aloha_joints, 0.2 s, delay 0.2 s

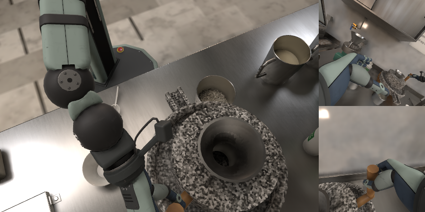R joints 136 35 -51 58 -28 -8 64, 559 -699 321, 69 14 -71, 21 -98 1, 14, tips 14 26 104, 17 50 105, 3 56 106, -11 56 103. L joints 138 38 22 98 -41 -14 27, 558 70 416, -16 -98 -12, -99 16 0, 81, tips 13 10 103, 18 -89 104, 3 -89 105, -11 -90 102. Torso joints 756. Camera 535 -717 768, -15 40 -91, 94 33 -1
[2.403, 0.658, 0.382, 1.708, -0.714, -0.251, 0.463, 1.00, 0.013, 0.010, 0.103, 0.018, -0.089, 0.104, 0.003, -0.089, 0.105, -0.011, -0.090, 0.102, 2.373, 0.611, -0.889, 1.021, -0.488, -0.139, 1.125, 0.18, 0.014, 0.026, 0.104, 0.017, 0.050, 0.105, 0.003, 0.056, 0.106, -0.011, 0.056, 0.103, 0.756]

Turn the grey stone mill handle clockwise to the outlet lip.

[2.410, 0.666, 0.376, 1.715, -0.716, -0.255, 0.459, 1.00, 0.013, 0.010, 0.103, 0.018, -0.089, 0.104, 0.003, -0.089, 0.105, -0.011, -0.090, 0.102, 2.540, 0.403, -1.000, 1.488, -0.447, 0.038, 1.083, 0.00, 0.013, 0.040, 0.099, 0.017, 0.041, 0.102, 0.004, 0.046, 0.103, -0.010, 0.050, 0.101, 0.756]
